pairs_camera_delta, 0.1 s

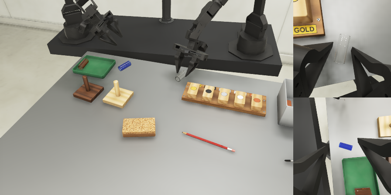R -125 -245 1027, 61 67 42, -25 67 -70, 66. L 152 -107 1029, -28 91 32, -76 -41 51, 40. Camera 646, -5 -74 -67

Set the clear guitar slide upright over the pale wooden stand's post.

R: position x=+0 y=+0 z=+0 rotation rx=-0.1 ry=+0.0 rz=+0.0 | L: position x=-2 y=+8 z=+6 rotation rx=+0.0 ry=+0.1 rz=+0.1
